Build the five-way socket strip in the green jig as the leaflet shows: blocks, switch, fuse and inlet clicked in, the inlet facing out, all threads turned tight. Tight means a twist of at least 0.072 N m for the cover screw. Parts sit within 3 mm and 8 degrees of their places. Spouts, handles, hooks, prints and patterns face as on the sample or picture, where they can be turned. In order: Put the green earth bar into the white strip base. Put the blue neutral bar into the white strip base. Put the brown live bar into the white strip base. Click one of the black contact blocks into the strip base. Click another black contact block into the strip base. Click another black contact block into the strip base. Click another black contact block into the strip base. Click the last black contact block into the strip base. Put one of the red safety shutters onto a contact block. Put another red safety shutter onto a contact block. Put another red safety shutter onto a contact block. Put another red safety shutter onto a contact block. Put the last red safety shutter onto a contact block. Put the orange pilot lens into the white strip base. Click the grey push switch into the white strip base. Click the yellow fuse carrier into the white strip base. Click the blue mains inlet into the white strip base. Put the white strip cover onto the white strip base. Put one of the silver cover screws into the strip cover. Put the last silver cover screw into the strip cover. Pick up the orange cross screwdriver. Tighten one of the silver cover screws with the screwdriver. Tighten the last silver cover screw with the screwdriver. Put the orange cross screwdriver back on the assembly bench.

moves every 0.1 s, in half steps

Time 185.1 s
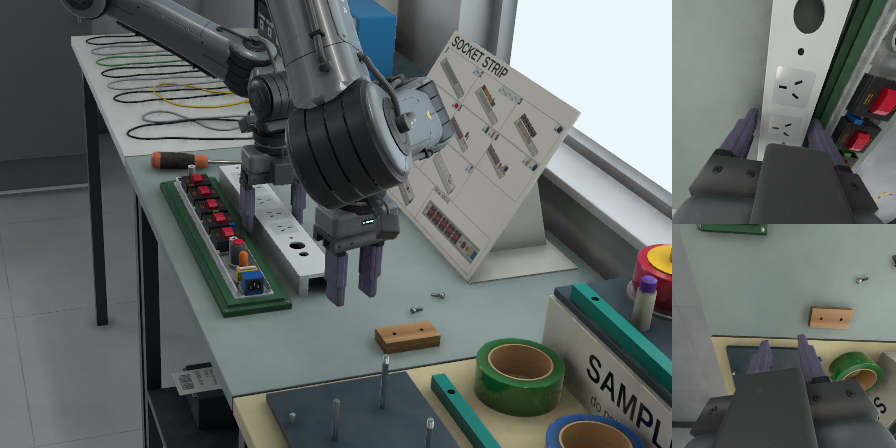C526 R514670547500600500584500554038e507588473 L484690636500600500407500463065e410604670

L500500500500500500460
L500500500500500500490
L500500500500500500490
L500500500500500500490
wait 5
R517508522500480500485 L500462497
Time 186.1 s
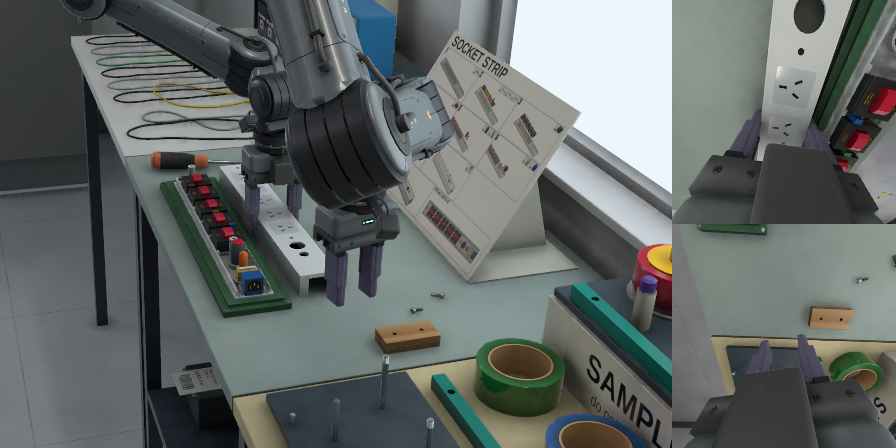C526 R514670547500600500584500554038e507588473 L484690636500600500407500463057e410604670

R536514543500460500500e548522548 L499422496
R542516551500442500500e573510555 L486396494
R541514546499428499500e568504552 L465392485500502500500
R537514545499422499500 L429412472500504500500
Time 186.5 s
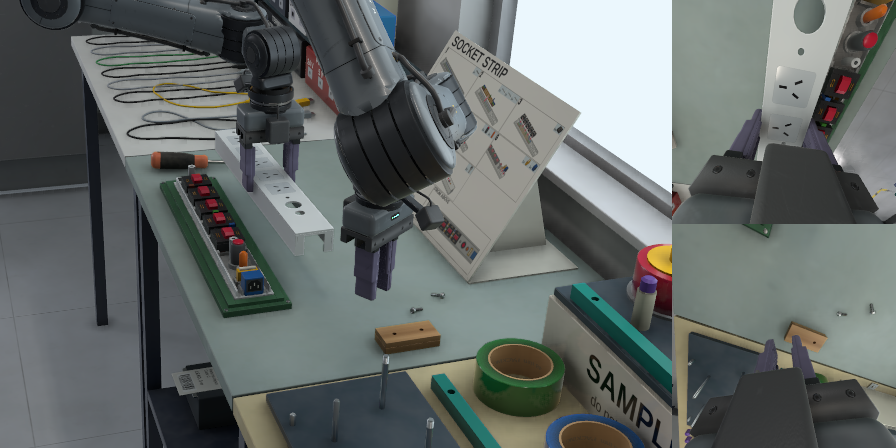C526 R522674557501600500554500584023e520591484 L481670634500600499407500464057e398602648

R536516546500424500500 L410442465501504499500
R531514544501434501500 L431492470500504500500e491476631
R530510537500444500500 L459538478499504501500e552494649
R534508529499446499500 L473560481e585494647
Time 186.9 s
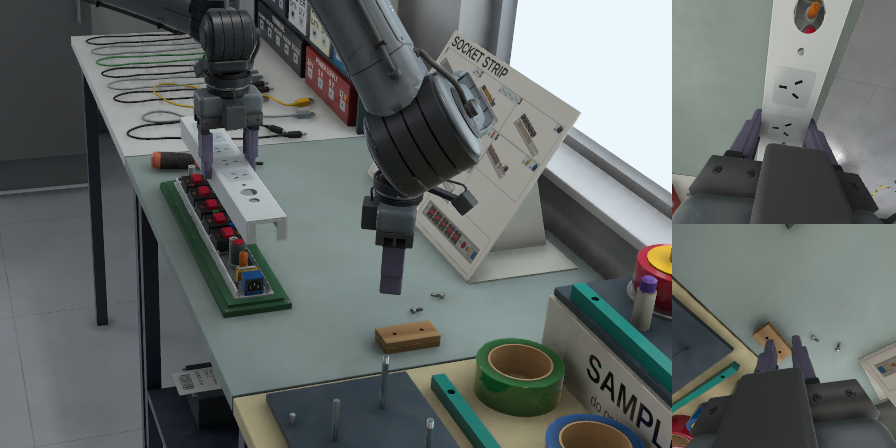C526 R528677566500600500511500599023e527593493 L467665628501600500406501466057e396596672

R532510536500438500500 L478560493e584488613
R534514545500428500500 L487554503e567490569
R538518546500426500500 L497532503499500501500e536496532
R539520543500432500500 Le511500506
